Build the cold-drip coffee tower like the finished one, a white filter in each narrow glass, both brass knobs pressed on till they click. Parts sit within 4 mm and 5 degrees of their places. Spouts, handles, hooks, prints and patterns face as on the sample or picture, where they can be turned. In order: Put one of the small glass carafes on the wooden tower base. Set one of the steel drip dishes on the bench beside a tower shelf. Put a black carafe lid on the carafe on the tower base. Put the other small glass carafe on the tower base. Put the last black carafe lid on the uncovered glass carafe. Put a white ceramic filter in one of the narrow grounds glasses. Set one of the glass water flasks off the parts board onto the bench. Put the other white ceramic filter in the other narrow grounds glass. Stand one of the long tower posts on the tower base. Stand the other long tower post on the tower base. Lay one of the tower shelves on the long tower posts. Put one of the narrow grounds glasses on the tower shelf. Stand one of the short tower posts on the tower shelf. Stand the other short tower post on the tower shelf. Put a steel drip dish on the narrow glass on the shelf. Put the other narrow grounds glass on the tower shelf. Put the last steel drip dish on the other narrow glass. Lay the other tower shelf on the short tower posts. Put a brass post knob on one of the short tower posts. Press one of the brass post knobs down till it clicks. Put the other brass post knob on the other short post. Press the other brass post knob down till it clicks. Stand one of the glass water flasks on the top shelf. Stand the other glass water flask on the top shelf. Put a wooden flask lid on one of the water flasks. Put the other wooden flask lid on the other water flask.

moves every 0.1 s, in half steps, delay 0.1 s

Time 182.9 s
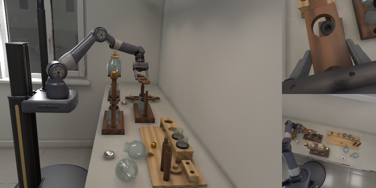C516 R504580628512576436402501482071e428507626

R491508471500514500500
R492502487
R496498494500502500500
hold
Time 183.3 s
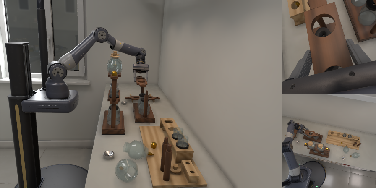C516 R502582623506576436400500491071e430508624

R498498499
R499498497
R508500490
R517504481
R525506471502500501500
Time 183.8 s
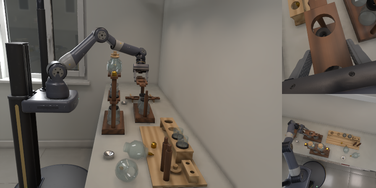C516 R503582623506576436400500492071e430508624

R531508466
R524514474
R511518487
R502516494
